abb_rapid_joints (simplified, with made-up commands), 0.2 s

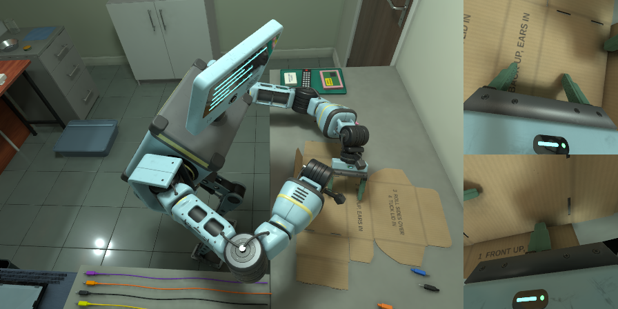R joints 133 31 -90 103 -79 94 65, 494 -120 28, -8 -1 -100, 12 -99 0, 0. L joints 112 19 -67 79 -90 73 -29, 615 -14 18, 7 -58 -81, -99 -11 0, 90. Torso joints 248. Base. Camera 503 -645 927, -28 59 -76, 94 33 -9
T_ROB_R: MoveAbsJ [132.9,31.4,-89.6,102.9,-79.4,94.4,65.2], v10, fine, tool0;
T_ROB_R: g_MoveTo 0.0;
T_ROB_L: MoveAbsJ [112.3,19.2,-67.0,79.1,-90.2,73.0,-28.9], v10, fine, tool0;
T_ROB_L: g_MoveTo 90.0;
Set_torso [248.1];
Set_base [0.0,0.0,0.0];

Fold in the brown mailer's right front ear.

T_ROB_R: MoveAbsJ [133.1,31.4,-89.3,101.7,-79.0,94.8,64.1], v30, fine, tool0;
T_ROB_R: g_MoveTo 1.3;
T_ROB_L: MoveAbsJ [111.4,18.8,-68.2,78.6,-91.5,72.5,-29.1], v60, fine, tool0;
T_ROB_L: g_MoveTo 90.4;
Set_base [-0.1,0.0,0.0];
